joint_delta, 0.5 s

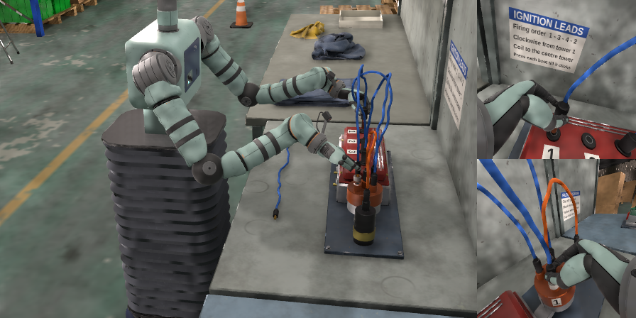R joints 31 23 -22 96 8 -87 146, 613 -229 972, 75 27 -61, 35 -94 1, 4, tips 14 28 104, 13 51 105, 6 38 53. L joints 34 13 -4 86 44 -59 74, 637 128 996, 36 -77 -53, -90 -43 1, 7, tips 12 -25 104, 13 -54 105, 5 -37 53. Torso joints 312. Base. Camera 572 -1705 1729, -18 88 -45, 98 18 -4

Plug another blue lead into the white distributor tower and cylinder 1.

R500500499497499502501496t499512496i502487495m500500500 L502496497489494511495493t502486496i502513495m500500500 B500500500
